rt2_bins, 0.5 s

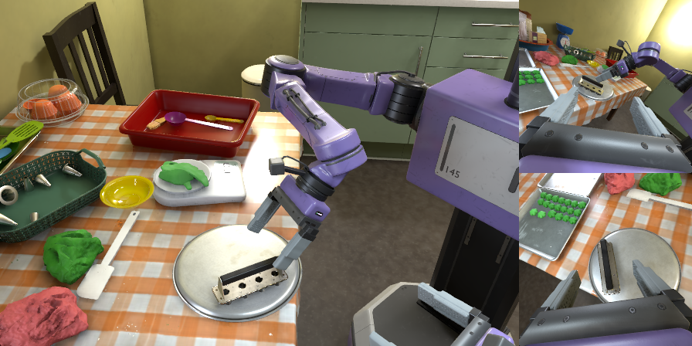R 562 -164 118, 63 -15 -76, -24 -97 0, 94. L 565 115 190, -2 -99 -13, -98 0 18, 94. Camera 969 287 712, -53 -62 -58, -76 64 1

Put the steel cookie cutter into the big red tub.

0 151 122 92 129 130 126 134 128 128 128 128 128 128 0
